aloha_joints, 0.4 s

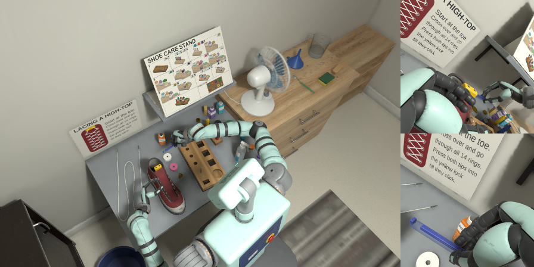R joints 67 51 -56 101 66 -69 94, 617 -99 148, 4 36 -93, 100 -3 3, 5, tips 13 28 105, 18 46 106, 3 46 105. L joints 10 17 2 121 96 -64 66, 469 108 201, -4 -100 0, -99 4 12, 28, tips 13 -19 105, 18 -60 106, 3 -59 105. Torso joints 232. Base. Camera -68 376 1505, 40 -38 -83, -66 -75 3
[0.178, 0.305, 0.040, 2.119, 1.680, -1.124, 1.144, 0.35, 0.013, -0.019, 0.105, 0.018, -0.060, 0.106, 0.003, -0.059, 0.105, 1.177, 0.891, -0.978, 1.755, 1.148, -1.211, 1.641, 0.07, 0.013, 0.028, 0.105, 0.018, 0.046, 0.106, 0.003, 0.046, 0.105, 0.232, 0.000, 0.000, 0.000]

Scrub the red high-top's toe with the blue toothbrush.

[0.192, 0.301, 0.036, 2.097, 1.675, -1.124, 1.141, 0.35, 0.013, -0.019, 0.105, 0.018, -0.060, 0.105, 0.003, -0.060, 0.105, 1.174, 0.884, -0.979, 1.727, 1.147, -1.192, 1.617, 0.00, 0.014, 0.045, 0.099, 0.017, 0.036, 0.101, 0.004, 0.040, 0.102, 0.232, -0.093, 0.011, -0.039]
